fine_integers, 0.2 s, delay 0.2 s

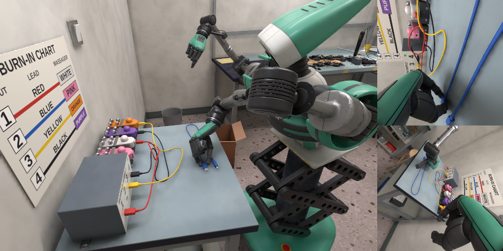R 376 -401 242, 40 -14 -90, 34 94 1, 11, tips 15 28 124, 15 66 126, 7 43 74, -10 40 66, -21 39 59. L 469 58 13, 4 71 -70, -100 5 0, 3, tips 15 -34 124, 15 -60 126, 6 -44 68, -10 -40 60, -21 -39 54. Base. Camera 637 606 489, -19 -85 -49, -97 24 -4
37579,-40054,24191,4746,26635,-947,1123,1478,2811,12417,1535,6577,12559,663,4291,7370,-979,4016,6578,-2118,3944,5946,46859,5847,1324,-17036,17989,7098,275,1497,-3399,12394,1544,-5984,12630,642,-4363,6769,-974,-4001,5995,-2109,-3949,5441,0,0,0

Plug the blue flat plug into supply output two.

37592,-40046,24192,4746,26636,-950,1061,1489,2801,12394,1528,6552,12556,659,4299,7388,-985,4032,6582,-2089,3943,5947,46756,5889,2717,-16896,18132,7103,0,1596,-4467,12064,1815,-4501,12117,643,-4367,6421,-969,-4159,5618,-2124,-4086,5145,-1,-1,0
